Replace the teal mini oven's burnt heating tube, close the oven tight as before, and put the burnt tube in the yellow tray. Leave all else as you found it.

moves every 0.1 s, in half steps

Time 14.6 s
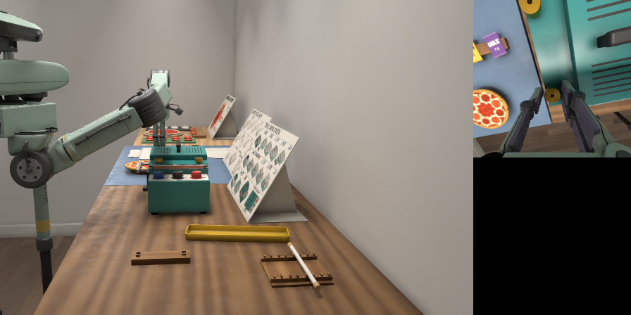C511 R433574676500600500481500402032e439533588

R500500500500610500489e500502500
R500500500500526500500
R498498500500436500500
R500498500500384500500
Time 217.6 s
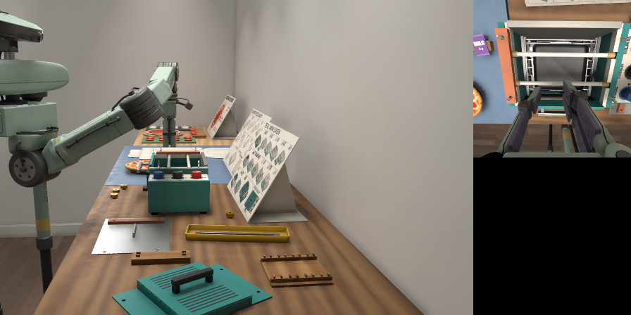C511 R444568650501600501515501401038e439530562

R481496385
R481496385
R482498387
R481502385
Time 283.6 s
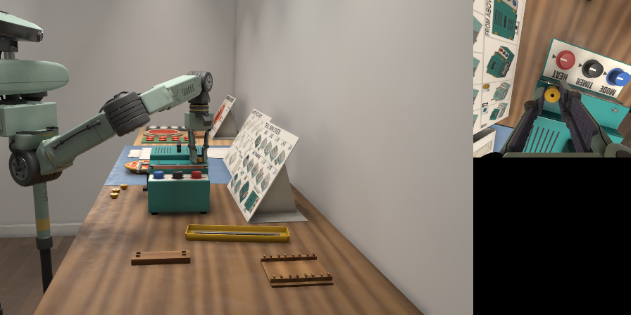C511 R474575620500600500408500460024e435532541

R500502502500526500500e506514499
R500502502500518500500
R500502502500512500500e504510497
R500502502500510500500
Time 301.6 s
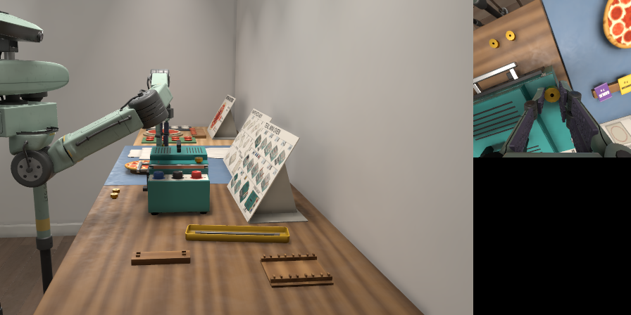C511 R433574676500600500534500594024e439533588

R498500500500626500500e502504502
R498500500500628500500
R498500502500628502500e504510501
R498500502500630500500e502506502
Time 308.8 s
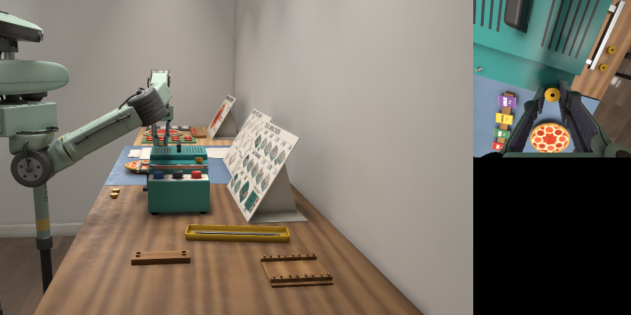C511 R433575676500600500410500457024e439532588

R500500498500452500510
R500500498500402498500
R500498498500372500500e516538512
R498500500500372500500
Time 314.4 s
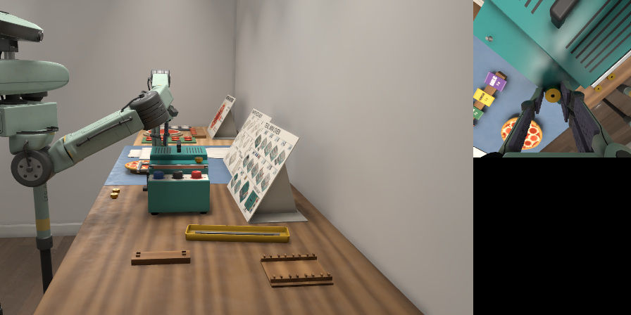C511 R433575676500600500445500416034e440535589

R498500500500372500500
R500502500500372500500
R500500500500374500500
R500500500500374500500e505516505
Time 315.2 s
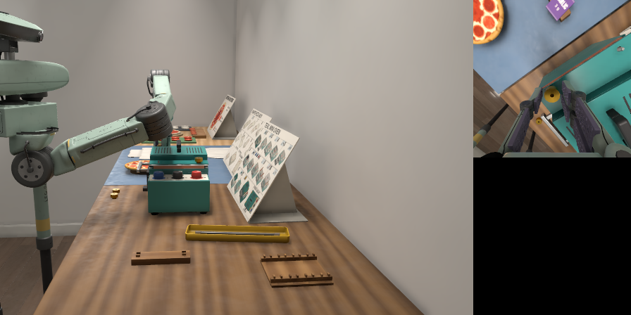C511 R433575676500600500594500466034e443543591

R500500500500374500500e500496498
R498502500500370500500
R500500498500374500500e499496496
R500500500500372500500e497494496
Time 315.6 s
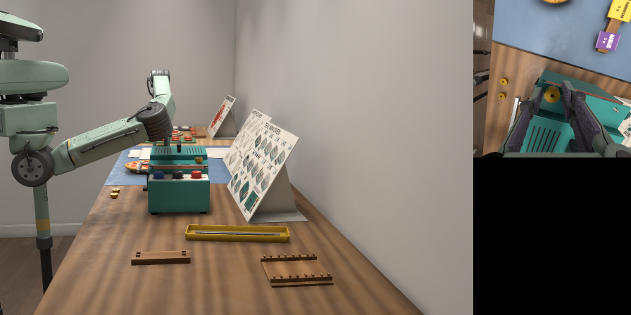C511 R433575676500600500585500552034e443543591

R502498500500374500500
R500500500500370500500e500500500
R500500500500374500500
R500500500500374498500e500502500
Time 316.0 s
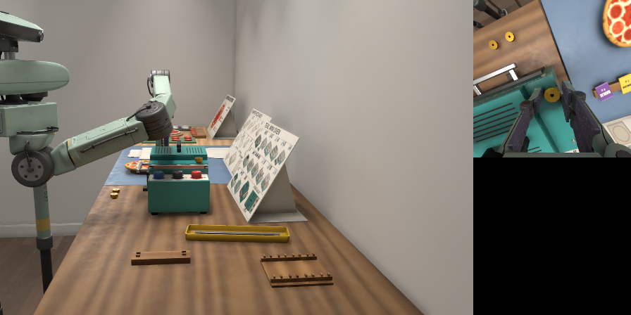C511 R433575676500600500514500599034e443543591

R500500500500372500500e498496498
R502500500500374500494
R502500500500374500500e500494498
R500502500500386500480
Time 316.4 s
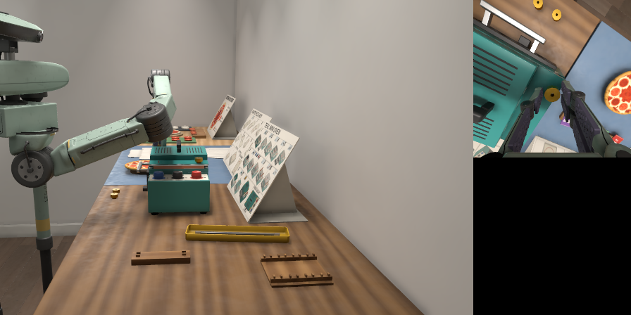C511 R433575676500600500430500572030e443543591

R500500500500470498500
R500500500500558500500
R500500500500610500500e488466488
R500500500500618500500
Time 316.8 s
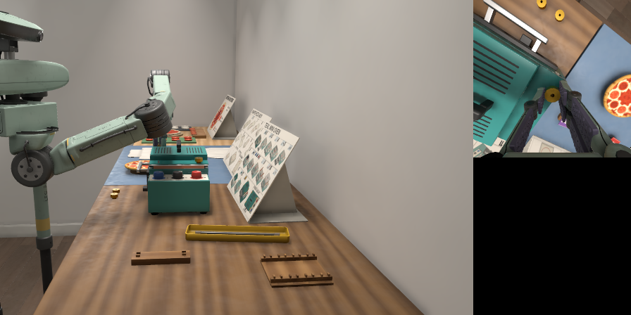C511 R433575676500600500444500583024e442540590

R500500500500618500500
R500500500500618500500
R500500500500620500500e495488495
R500500500500620500500
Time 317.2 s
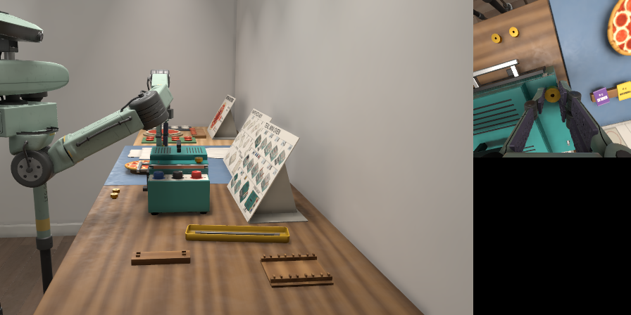C511 R433575676500600500525500597024e440534588

R500500500500618500500e500498500
R500500500500620500500e500500500
R500500502500620500500e502506502
R500500500500620500500e500500500
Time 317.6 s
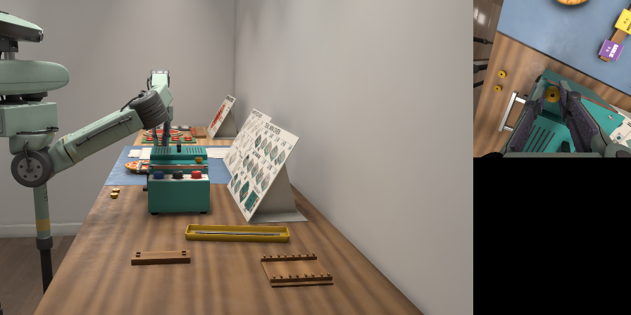C511 R433575676500600500589500546024e440534588

R500500500500618500500e498494498
R502500500500620500500e500500500
R502500500500618500500e500500500
R502500500500620500500e502504502
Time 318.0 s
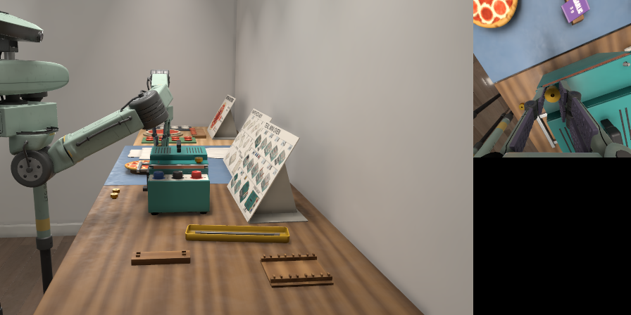C511 R433575676500600500594500465024e439534588

R502500500500618500500e500500500
R502500500500620500500e502506502
R502500500500620500500
R502500500500612500500e502504500
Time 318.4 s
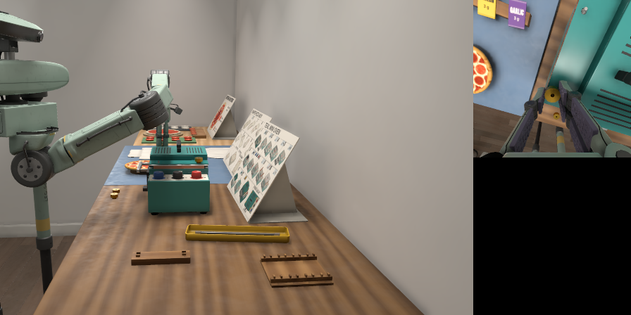C511 R433575676500600500536500407024e439533588

R502500500500572500500
R500500500500530500500
hold
hold
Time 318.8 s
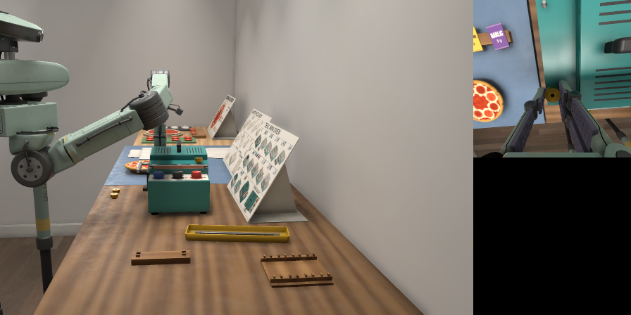C511 R433575676500600500505500400024e440534588

R502500500500512500500e502504500
R502500500500526500500
R502500500500534500500
R502500500500536500500
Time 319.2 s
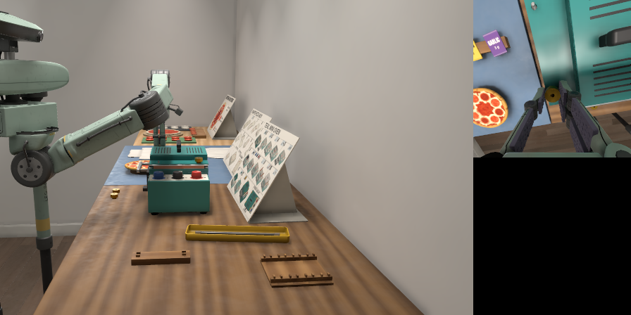C511 R433575676500600500491500400024e439534588

R502500500500536500500
R502500500500536500500e502504500
R502500500500536500500e507516503
R502500500500536500500
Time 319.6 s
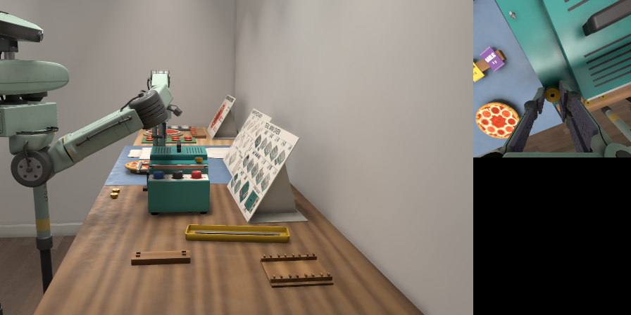C511 R433575676500600500467500406024e440534588

R502500500500536500500
R502500500500534500500
R502500500500528500500
R502500500500520500500
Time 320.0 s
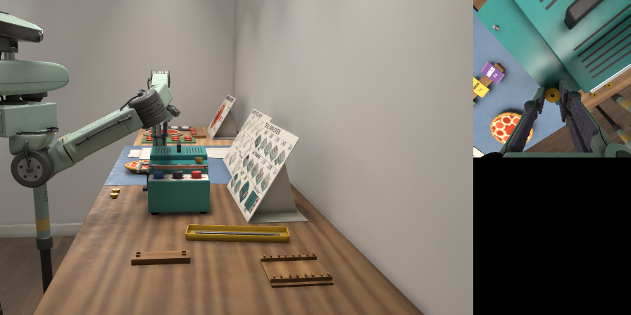C511 R433575676500600500447500415024e439533588

R500500500500498500500
hold
hold
hold
hold
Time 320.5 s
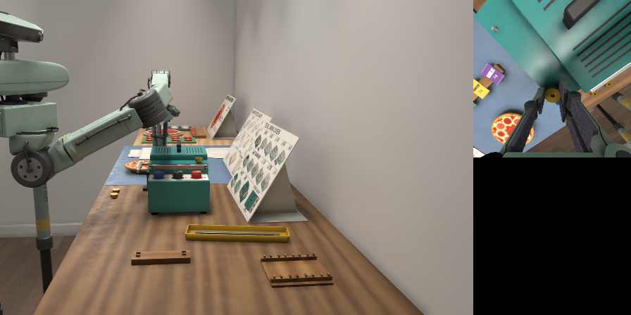C511 R433575676499600500447499415024e439533588

R500500500500506500500
R500500500502512498500
R500500500502518498500e502502498
R500500500502518500500
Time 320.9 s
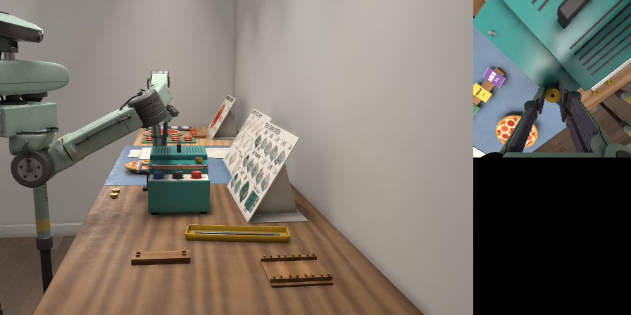C511 R433575676500600500441500419024e439533588

R500498500500514500500
hold
Re502504502
hold
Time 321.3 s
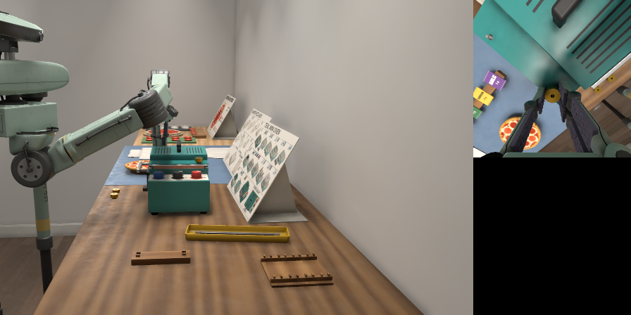C511 R433575676500600500438500422024e439533588

hold
R498498500500508500500
R498498500500514500500
R498496500502512500500
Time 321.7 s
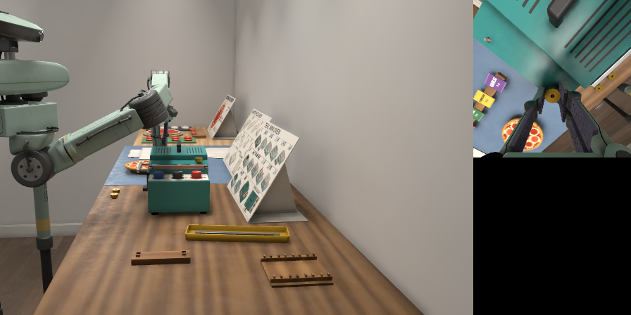C511 R433575676500600500434500425024e439533588

R498496500502508500500
hold
hold
R498496502500502500514
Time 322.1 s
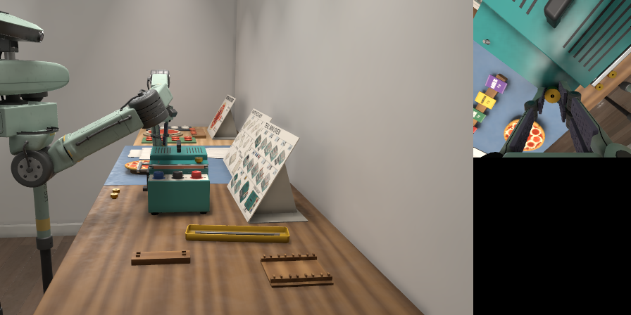C511 R433575676500600500433500426024e439533588

hold
hold
hold
hold
hold
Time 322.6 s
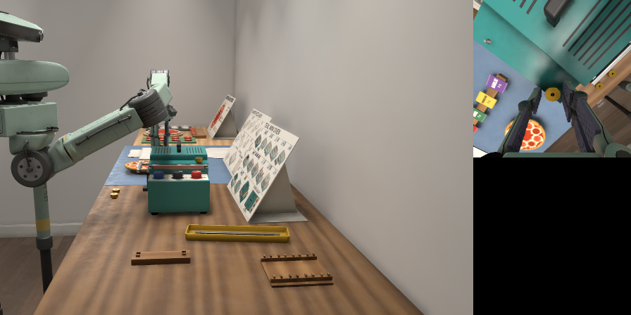C511 R433575676500600500432500427038e439533588

hold
R500480500
R500462498500498500500
R492456491500488500500
R482468479500470500500
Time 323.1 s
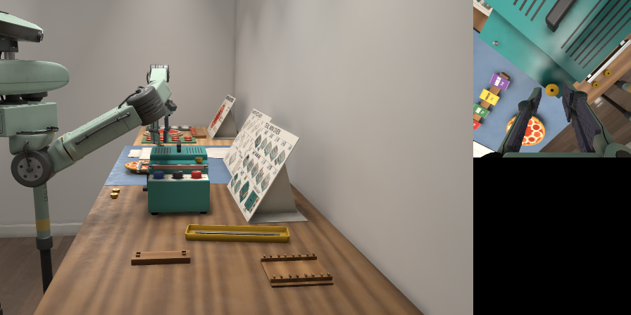C511 R432569676500600500434500425038e438530588

R463484457500440500500
R445498438500414500500e519524454
R438508427500396500500e527540453
R440518429498390500500
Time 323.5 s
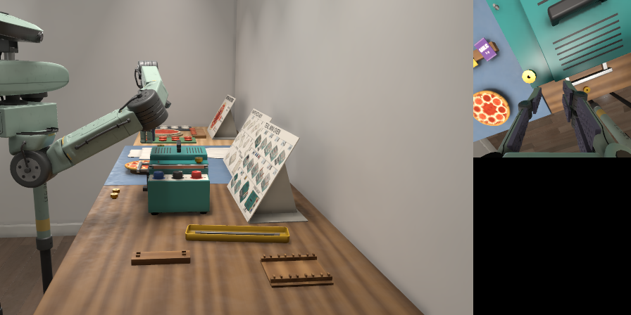C511 R422567665501600501483501401038e441534580

R440524433498386500500
R442530432498384500500e516534461
R445534436498386502500e509518456
R445540438498386502500e505516459
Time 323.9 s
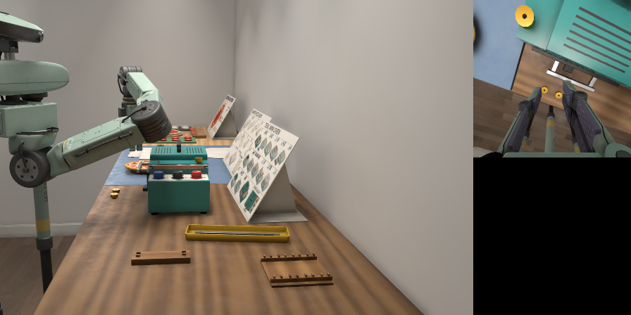C511 R411573651501600501559500419038e444541572

R448550440498384500500e508522460
R453560445498386500500e508528464
R458572452498388500500e509532470
R465584461498394500500e508534474
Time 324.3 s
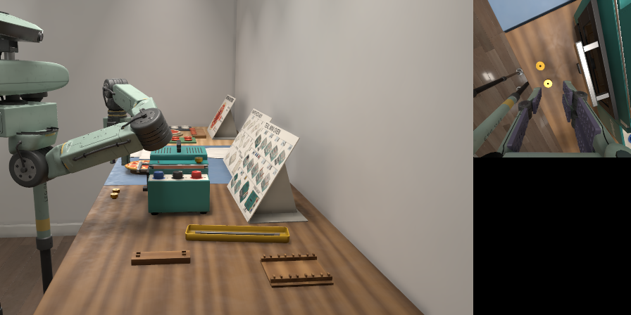C511 R401585640501600501599499487038e446546564

R478580475498418502500e510538484
R490564489498452502500e512540496
R497538496500476500500
R500514500500492500500
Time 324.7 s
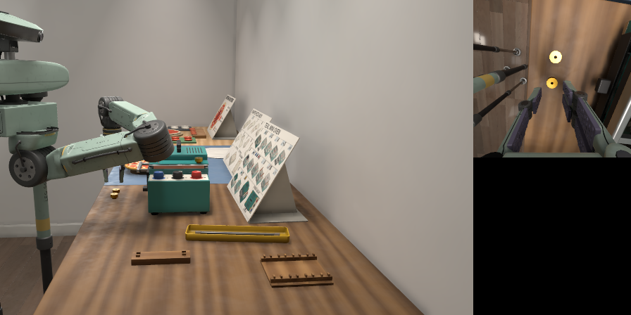C511 R398598636500600500596500529038e448553563

R500500500
hold
hold
hold
R498522500
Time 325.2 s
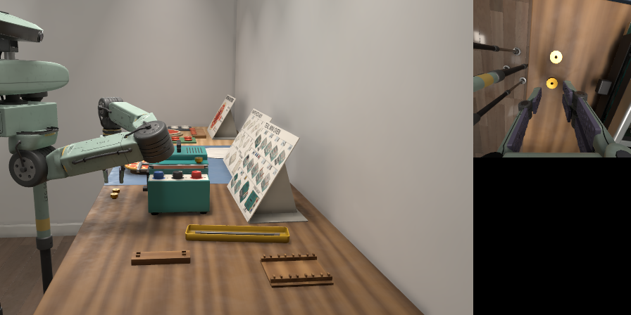C511 R398598636500600500596500529038e448553563

R498544502
R498556500
R498554500
R500544500
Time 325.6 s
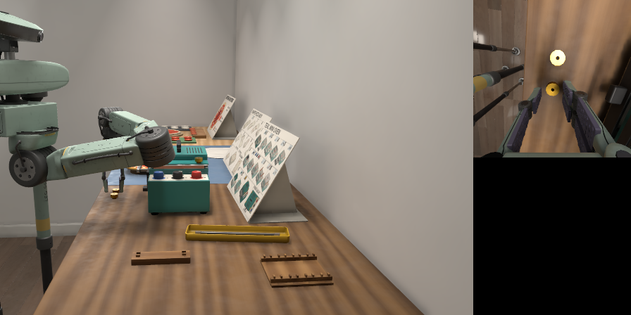C511 R398608637500600500596500529038e449557563

R500532500
R500516500
hold
hold
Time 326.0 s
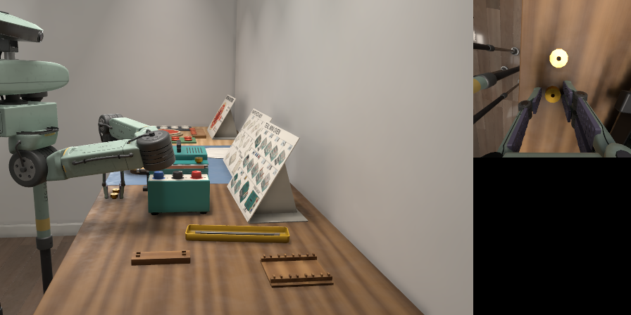C511 R398613637500600500596500529038e449560563

R500498500500500500483
hold
hold
hold
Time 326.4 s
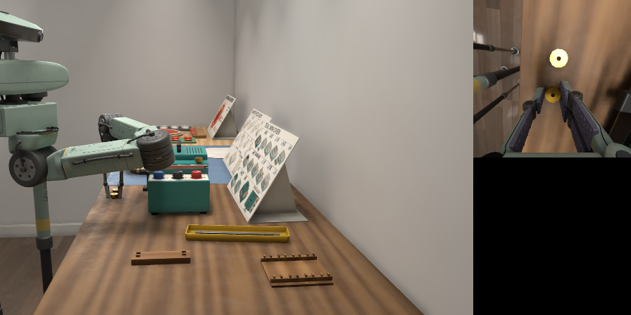C511 R398613637500600500596500529025e449559563

hold
hold
hold
R500500500500500500495
hold
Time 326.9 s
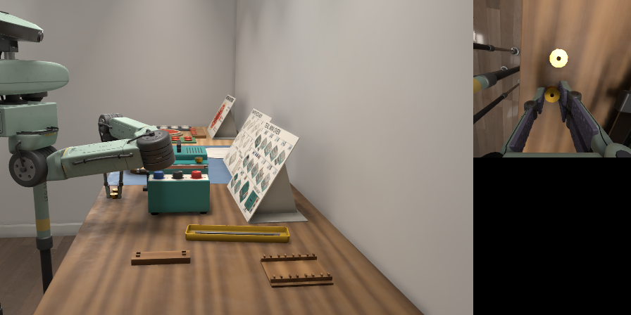C511 R398613637500600500596500529024e449559563

hold
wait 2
R500478500500492500500
R502450500500478500500
R508420497500450500500
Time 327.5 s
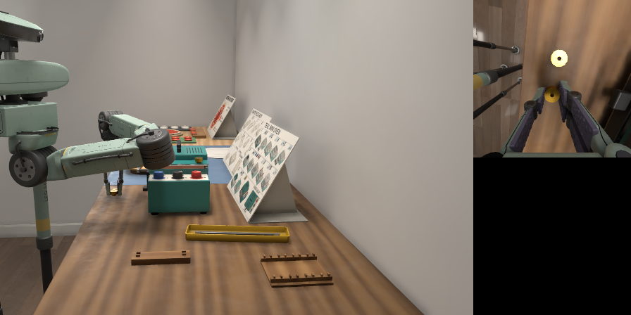C511 R398608637500600500594500535024e449558563

R513402492500422500500e488456488
R524394488500402500500e479434471
R536398482498392498500e478438463
R545408479498390498500e489478471
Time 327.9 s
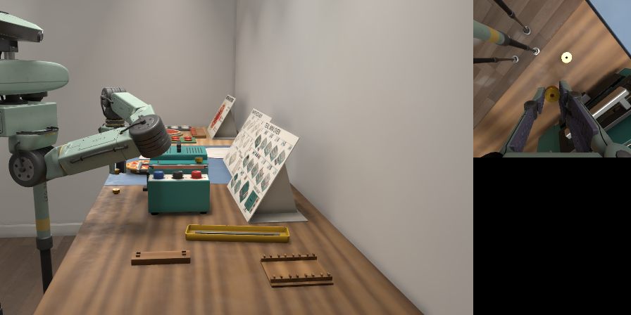C511 R402587634500600501554499584024e446548557

R553420475498394500500e494496475
R564430471498394500500e498508472
R572436466500392498500e487492458
R579448461500392498500e491504459
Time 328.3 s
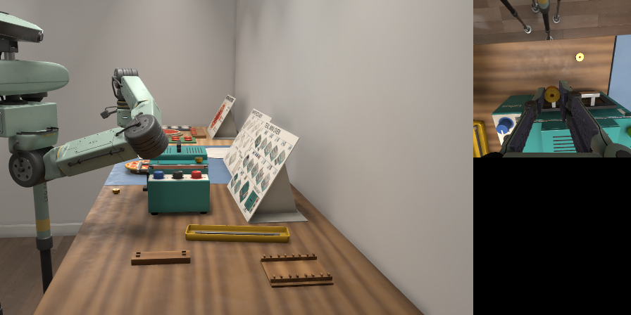C511 R415572629499600501482499598024e444548551

R581458461500396498500e489502459
R588470457498398498500e483498448
R594482456498400498500e472480440
R586496458500412498500e470482442
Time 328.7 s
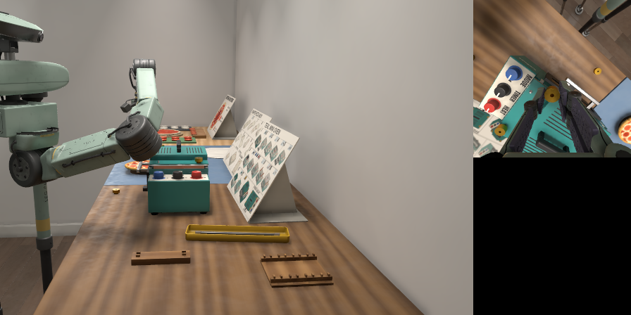C511 R432566620499600500422499563024e441547541

R566512469500434498500e474484452
R540526481500462498500e476482461
R517534493500482498500e483490472
R504530497
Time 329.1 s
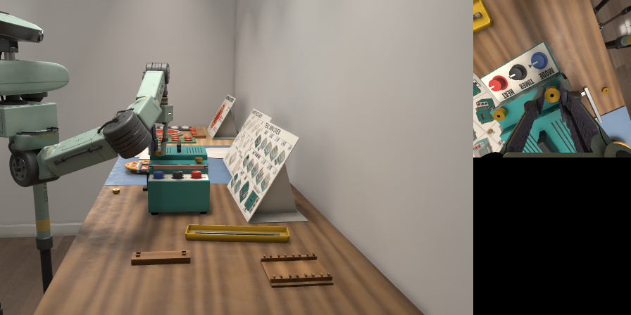C511 R441570616500600500406500534024e436544533

R500516500
hold
hold
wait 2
R498500502
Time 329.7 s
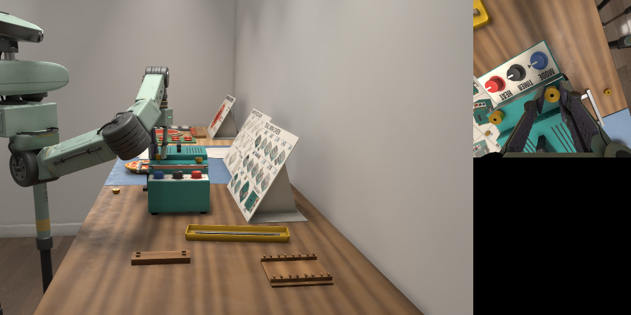C511 R441572616500600500406500534024e436545532

R498504502
R498508502
R500510500
R500510500
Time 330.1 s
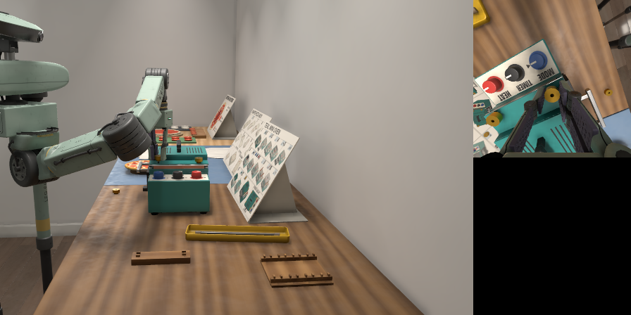C511 R441573616500600500406500534024e437546532

hold
hold
R500500502500508500500
R500502502500550500500
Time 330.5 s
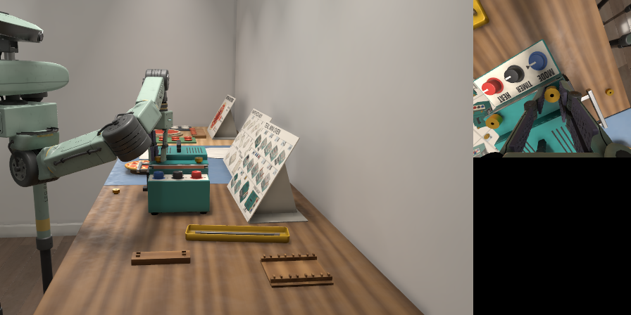C511 R441574616500600500408500539024e437546532

R498504502500594500500
R498504502502618500500e463440482
R500504502502624500500
R500504502500624500500e472460492
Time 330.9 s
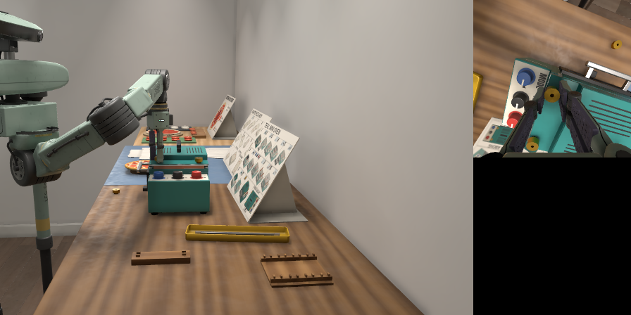C511 R441574616500600500465500594024e430535529

R500504502500624500500e489486498
R500504502502626500500e500502500
R500504502502626500500e500500498
R500504502502624500500e500502498
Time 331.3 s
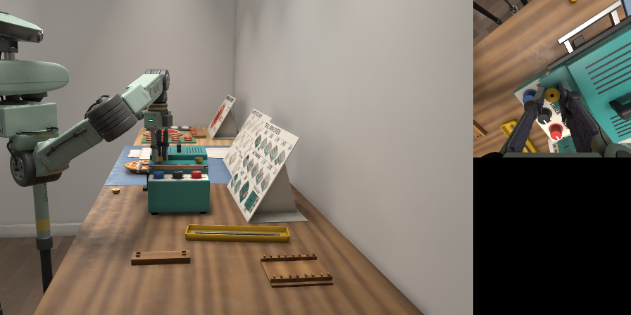C511 R441574616500600500548500587024e429533529

R500504502502624500500e500500498
R500504502502626500500e502504500
R500504502502626500500e498500498
R500504502502624500500e500502498
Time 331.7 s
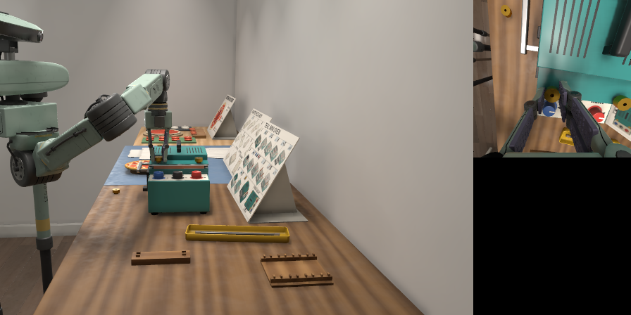C511 R441574616500600500598500518024e428533529

R500504500502624500500e504508499
R500504500502624500500e504508497
R500504500500626500500e495496497
R500504500500626500500e496494499
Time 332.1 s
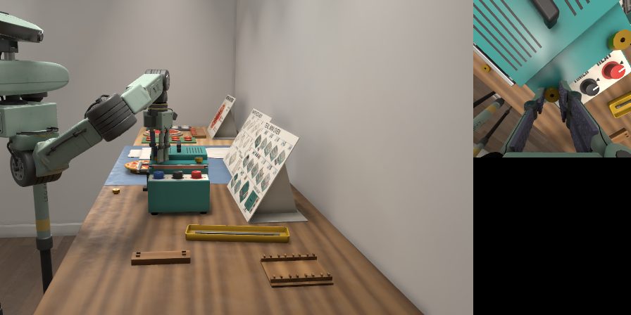C511 R441574616500600500577500437024e428533529

R500504500500626500500e504506499
R500504500500626500500e504506499
R500504500502626500500e502504498
R500504500502626500500e497500496
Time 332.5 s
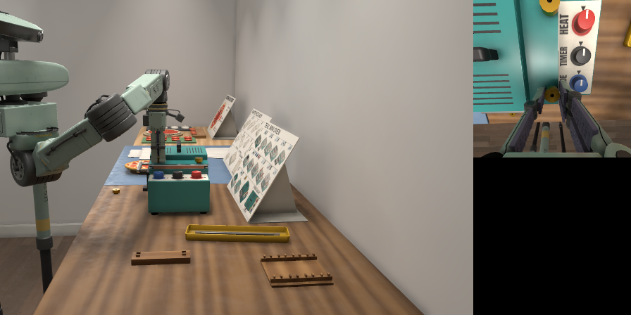C511 R441574616501600500501500400024e428533529

R500504500502624502500e500502498
R498504500500626502500e504508499
R498504500500624502500e496496499
R498504500500624500500e496494501
